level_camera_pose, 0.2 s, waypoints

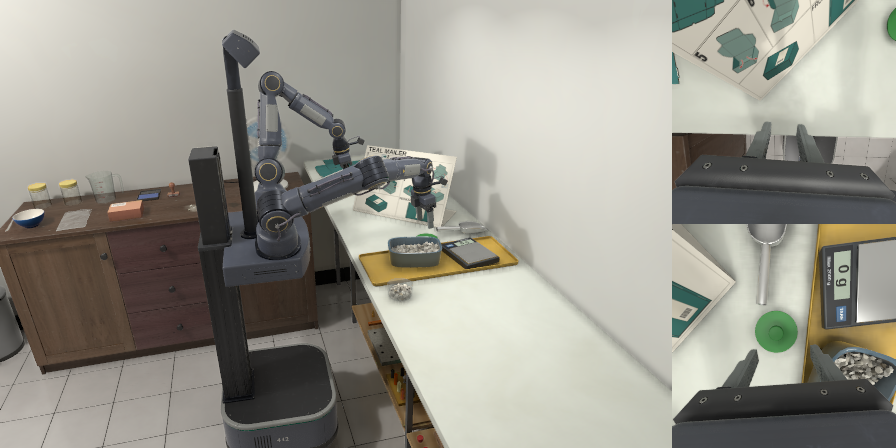R 307 841 1784, 11 99 4, 35 -1 -94, 74. L 19 754 2052, 17 99 3, 15 0 -99, 36. Base. Camera 935, -2 43 90, 100 4 0
R577710696511599504535499406074 L505688763517599503515500401036 B500500500

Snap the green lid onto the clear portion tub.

R579713701510599504537500407068 B500500499
